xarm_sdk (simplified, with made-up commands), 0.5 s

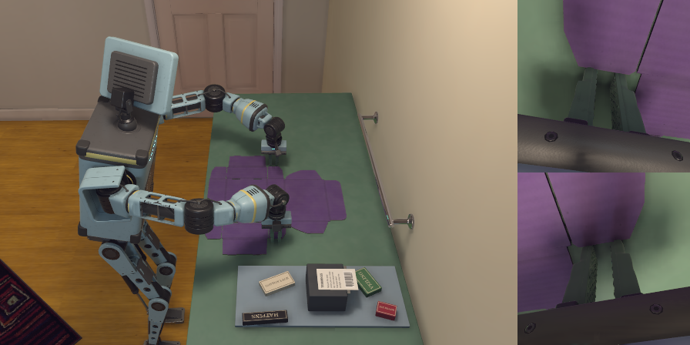R 592 -224 13, 0 -6 -100, 100 4 0, 16. L 592 238 13, -1 6 -100, -100 4 1, 15. Base. Camera 543 -1541 1435, -1 77 -64, 100 0 -1
right.set_servo_cartesian([592.4, -224.3, 12.8, -179.9, 3.3, 92.2])
right.set_gripper_position(122)
left.set_servo_cartesian([592.3, 238.5, 12.9, 179.5, 3.1, -92.2])
left.set_gripper_position(120)
base.move(0.0, 0.0, 0.0)

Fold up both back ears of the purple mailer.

right.set_servo_cartesian([590.1, -219.3, 21.0, -189.3, 6.2, 87.6])
left.set_servo_cartesian([588.3, 233.2, 19.9, 188.5, 6.2, -88.2])
left.set_gripper_position(121)
base.move(0.0, -0.2, 0.0)
